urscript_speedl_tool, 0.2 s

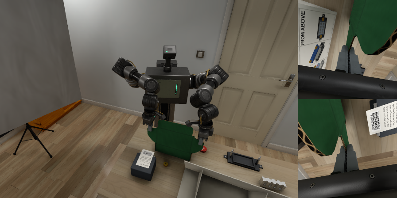R 1 680 701, 0 100 0, -39 0 -92, 2. L 280 682 593, 0 100 0, 34 0 94, 2. Base. Camera 871, -1 55 84, 100 1 0

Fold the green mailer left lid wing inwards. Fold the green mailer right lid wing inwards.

speedl(in_tool([0.005, -0.043, 0.003, -0.03, 0.03, 0.88]), a=5) # right
rq_move(255) # right
speedl(in_tool([0.002, 0.040, 0.004, 0.02, 0.00, -0.85]), a=5) # left
rq_move(255) # left
set_base([0.000, 0.000, 0.00])
